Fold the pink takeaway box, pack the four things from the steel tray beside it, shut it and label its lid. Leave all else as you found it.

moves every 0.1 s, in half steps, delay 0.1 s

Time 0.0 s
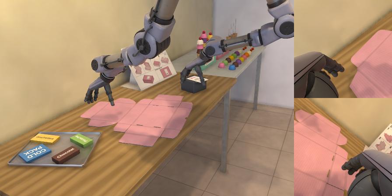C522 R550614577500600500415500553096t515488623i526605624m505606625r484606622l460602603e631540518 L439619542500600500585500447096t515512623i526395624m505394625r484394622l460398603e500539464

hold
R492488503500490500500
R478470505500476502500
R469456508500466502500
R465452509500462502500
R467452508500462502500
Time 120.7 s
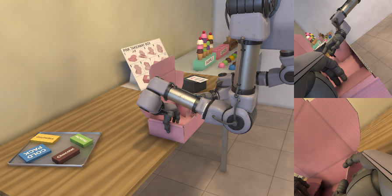C522 R544637551447521418416502555016t526544594i526610621m505541564r489538558l473536554e653595538 L517637508513597520448524418054t515488624i523420625m505420625r486420622l465420610e567600445

L504518501498512502500t502468494i499516498m500508499r500505500l501505500
L504526503496512502500t504460488i498521496m500511498
L504528503496506502500t503463489
L509532507496502502500t503465488i498519495m500509498r500504500l501504500
L511534511496498502500t503473491i499515496m500506499r501506500l501506500
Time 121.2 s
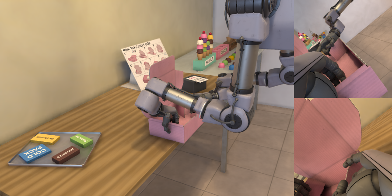C522 R543637550447521418416502555018t526543595i527611621m505541564r489538558l473536554e653595538 L516641506511598516442519421028t516472621i523430625m505429623r487424622l466424610e566599448

L514536514498498500500t502483496i500507498m500502500
L516538518500498498500t501496501i500499500m500497501
R511506507495500493500 L518538518t500503504i500496501m500495502
R513502506490500485500 L518538518t499508506i501495502m500495502
R515502504490500483500 Lt498510505i501494501m500496501
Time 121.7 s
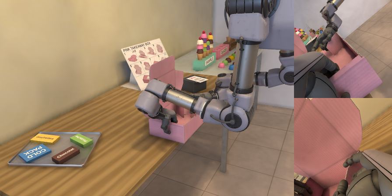C522 R543637550447521418416505555017t525544594i527611621m505541564r489538558l473536554e654595537 L515645505508599512443515419017t517466619i522435623m505431624r487430622l467430610e567599449

Lt499506503i500495501m500497501
Ri500501500 Lt500503501i500495501m500497500
Ri500499500 Lt501502501
Ri500499500 Lt501498500i500499500m500499500
Lt500495499i500502499m500501500
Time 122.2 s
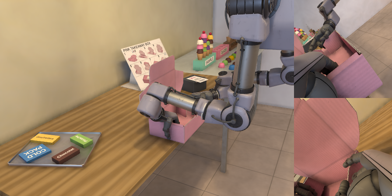C522 R544636551448522417417510555017t524544594i527611621m505541564r489538558l473536554e654595537 L516647507509599513443516420035t515477624i523428625m505426625r487430622l467430610e567599450

L502504498504502498500t501483496i499509498m500504499
L501504496506502497500t503470490i499515496m500508498
L499502496t504466487i499516495m500508497
L500500500t504468487i499515496m500508498r500501500
L501500506i499512497m500508499r500504500l501504500
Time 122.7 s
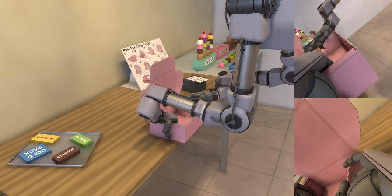C522 R544636550448521417417510555017t524544594i527611620m505541564r489538558l473536554e654595537 L516648505510599514442517420015t516466621i522439622m505433623r487430622l467430610e566599447

L501500508t502477490i499510498m500507500r501507500l501507500
L501500506t502476489i499512496m500506499r501508500l502508500
L499500504t502474488i499513495m500505499r501507500l501507500
L499500504t502474488i499515495m500505499r500505500
L497500504t502474488i499516494m500506499r500504500l501503500
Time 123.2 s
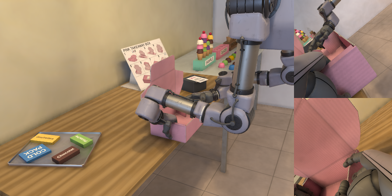C522 R544636551448522417417509555017t524544594i527611620m505541564r489538558l473536554e654595537 L515648504510598514442518420004t516461621i521442623m505442622r488439622l469438610e565600446

Lt502474487i499517493m500507498l501503500
L499498504t502472487i499518493m500508497r500503500l501503500
Lt502472486r500506498
Ll500503499
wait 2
L499500504502500500500
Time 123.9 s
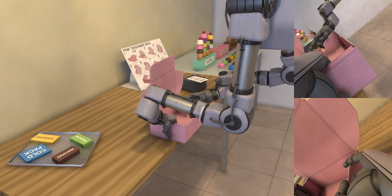C522 R544636551448522417417510555017t524544594i527611620m505541564r489538558l473536554e654595537 L515648504511598515442518420003t516461622i521442624m505443623r488443622l470443609e565600445

Lm500508496r500505498l500502499
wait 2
L499502504496498502500m500509496l499501500
L501506504493496505500l499500500
L501510504491494507500t502472486l499501500
L501514504491492509500l499501500
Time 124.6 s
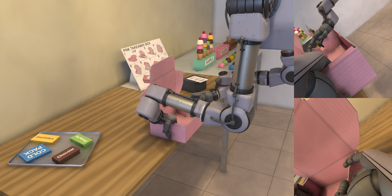C522 R544636551448522417417510555016t524545595i527611620m505541564r489538558l473536554e654595537 L515648504509599511443514419003t516461622i521443624m505443623r488444622l470442609e566599447

L501518504489494509500l499501500
L500520502489494507500t504470484m500506498l500502499
L498520502493496505500
hold
Ll500501500
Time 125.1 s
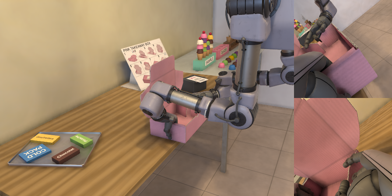C522 R544636551448522417417509555016t524545594i527611620m505541564r489538558l473536554e654595537 L515649504503600505445505417003t516461622i521443624m505443623r488443622l470443609e570599452

hold
Lt503473486i499515494
L498516500t502480491i499511496m500503499r500504499
L498512500t501486495i499508498m500502500r500503499
L498508500t501489496i500506498m500501500l499500500
L498504500t501492498i500504499m500500501
Lt500493498i500503499r500502499
Lt500494498
Lt500495499i500502500
Lt500496499r500501499
Lm500499500
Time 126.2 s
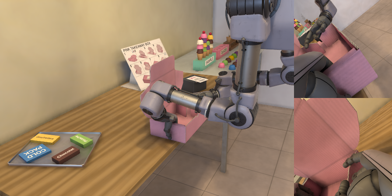C522 R544636551448522417417510555016t524544594i527611620m505541564r489538558l473536554e654595537 L515648504503600504445505416006t516463623i521442625m505442624r488442622l470442609e570599452

Lt500497499i500502499r500501500
Lr500501500
L498504500503500494500
L498504500504502487500m500501500
L496504499506504483500
L498502498508504483500
L498502498508502483500i500502500
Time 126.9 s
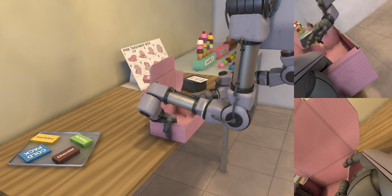C522 R544636551448522417417510555017t524544594i527610620m505541564r489538558l473536554e654595537 L515648504510599507445511417006t516463623i521442624m505441624r488442622l470442609e566599450

L500504498506502485500t499497499
L500506498503502490500
L500510500
L500512500
L502514500
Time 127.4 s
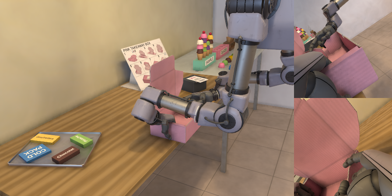C522 R544636551448522417417510555017t524544594i527610620m505541564r489538558l473536554e654595537 L515649504519598510444520419006t516463623i521442625m505441624r488443622l470442609e561599447

L502518500
L502518498
L502518498
L502518500499498496500t499498500
hold
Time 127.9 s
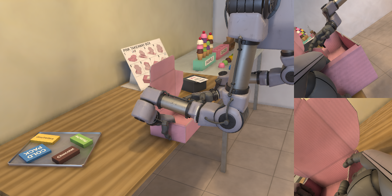C522 R544636551448522417417510555017t524544595i527611620m505541564r489538558l473536554e654595537 L515649504518598511444519420006t516462622i521442625m505441624r488443622l470442609e561599447

hold
hold
hold
L504520498
L504524498
L504528498
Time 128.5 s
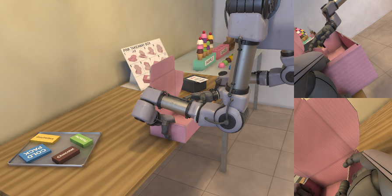C522 R544636551448522417417509555016t524544594i527611620m505541564r489538558l473536554e654595537 L515649504518598511444520420005t517462622i521441625m505441624r488443622l470442609e561599447

L504530498
hold
Lm500500501
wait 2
L506520499496496497500t499499500i500501499
L506512499494496501500t500501500i500501500m500501500
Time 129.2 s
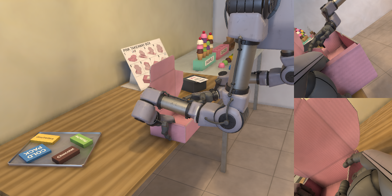C522 R544636551448522417417509555016t524544594i527610620m505541564r489538558l473536554e654595537 L515650505517598512443520420005t517462622i521441625m505441624r488443622l470442609e561599447

L506508499494496503500i500499500m500499500r500499500l500499500
L506504499494496503500t500501500
L504500499496496502500t500501500i500498500m500498500r500498500l500498500
L504498499499498504500t500501500m500498500r500498500l500498500
L504498498t500501500i500498500m500498500r500498500l500498500
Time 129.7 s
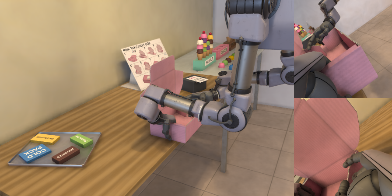C522 R544636551448522417417510555016t524544594i526610621m505541564r489538558l473536554e654595537 L515649505512599509445514418010t517464622i522439625m505439624r488440622l469440609e565599448

L502498498t500501500
hold
hold
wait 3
Li500501500
Lt513524502
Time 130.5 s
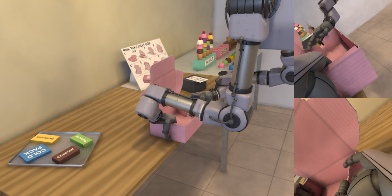C522 R544636551448522417417510555016t524544594i526610621m505541564r489538558l473536554e654595537 L515649505512599509444514418013t517465622i522437625m505438624r488439622l469439609e565599448

Lt512533503
Lt513529502
Lt515526497
Lt516527494
Lt516525491
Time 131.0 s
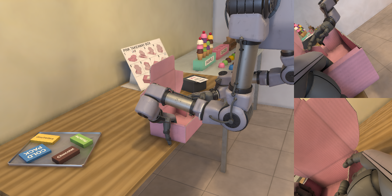C522 R544636551448522417417510555017t524544594i526610621m505541564r489538558l473536554e654595537 L515648505512599508444513418046t536499624i522437626m505438624r488439622l469439609e565599449

Lt516520489
Lt517501494
Lt517491497
Lt517486497
Lt513490496
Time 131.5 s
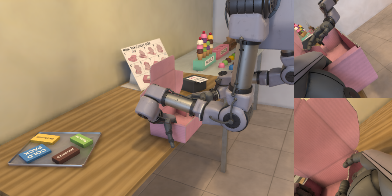C522 R544636551448522417417510555016t524545594i526610621m505541564r489538558l473536554e654595537 L515649505512599509445514418060t563513614i522438625m505438624r488439622l469439609e565599448

Lt508495497
hold
L504502501502500498500
L507502509505502495500
L510500515507502495500
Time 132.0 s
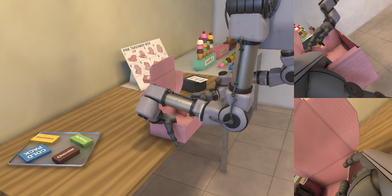C522 R544636551448522417417510555016t524544594i526610621m505541564r489538558l473536554e654595537 L516649505513599509445515418053t573506610i522438625m505438624r488439622l469439609e565599448

L512500517509502493500
L510502513507502495500
L505502505506502497500
hold
hold
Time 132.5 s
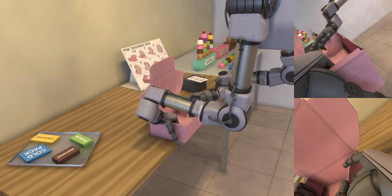C522 R544636551448522417417510555016t524544594i526610621m505541564r489538558l473536554e654595537 L518649508517597515444522420053t573506611i522438625m505438624r488439622l469439609e564599449

Li499507500m500508501r501506500l502508499
Li499515494m500514492r501514493l503513496
Li499515494m500514492r501514493l503513496
Li499515493m500514491r501514492l502510496
Li499514492m500512490r501510493l501507496
